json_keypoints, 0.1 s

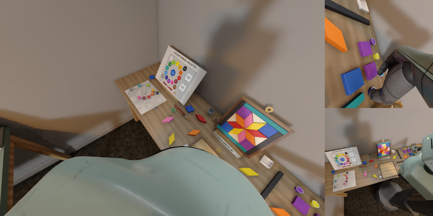R 286 -670 71, 5 -44 -89, 99 11 0, 27, tips 19 25 149, 19 88 150, 8 52 90, -13 48 79. Base. Camera 92 36 765, 49 29 -82, 51 -86 0
{"arm": {"points": [280.3, -616.2, 178.3, 263.3, -672.1, 70.9, 309.6, -667.0, 71.0], "thumb": [19.4, 24.5, 148.6], "index": [19.4, 88.3, 150.0], "middle": [7.6, 52.0, 89.7], "ring": [-13.4, 48.1, 79.5]}, "base": [0.0, 0.0, 0.000]}

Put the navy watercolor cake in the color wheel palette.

{"arm": {"points": [286.6, -650.0, 163.5, 269.3, -708.4, 57.5, 315.5, -703.5, 57.5], "thumb": [19.4, 24.2, 148.7], "index": [19.2, 88.4, 149.9], "middle": [7.9, 52.3, 89.5], "ring": [-13.5, 48.1, 79.6]}}
